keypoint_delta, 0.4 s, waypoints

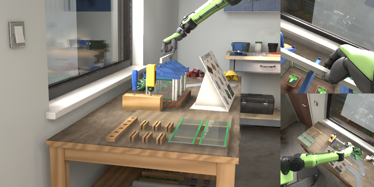R 158 210 2140, -7 97 -24, -96 -1 26, 7, tips 15 35 125, 24 57 126, 7 57 126, -10 37 62. Base. Camera 451, 0 19 98, 100 0 0

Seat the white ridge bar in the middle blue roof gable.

R501502499493500503506500500t501516495i498491497m499493497r500500500 B500500500
